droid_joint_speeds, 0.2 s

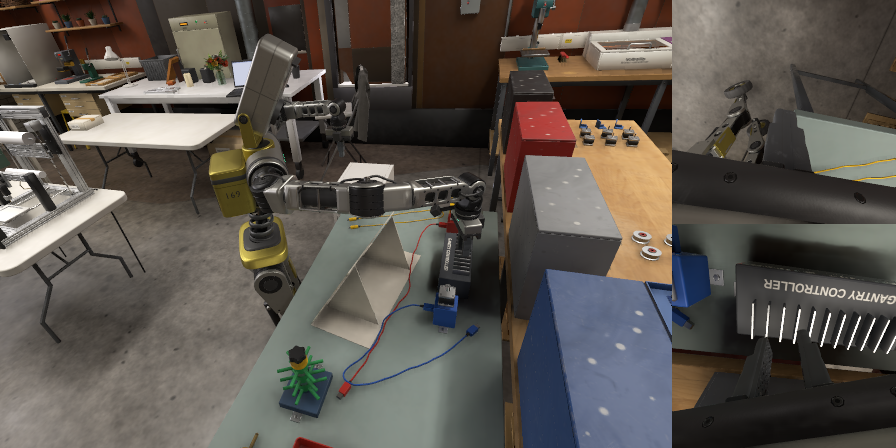R joints 101 44 -116 56 106 -79 21, 561 -397 1022, 2 -1 -100, 21 98 -1, 27. L joints 89 74 -82 115 92 -96 -82, 379 330 1062, 0 0 -100, 84 -55 0, 0. Torso joints 484. Base. Camera 73 -1121 1719, 13 81 -57, 97 -23 -10

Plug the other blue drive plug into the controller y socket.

[-0.12, 0.34, 0.13, -0.30, -0.06, -0.09, -1.02, 0.76, 0.00, 0.00, 0.00, 0.00, 0.00, 0.00, 0.00, 1.00, 0.000, 0.000, 0.000, 0.00]
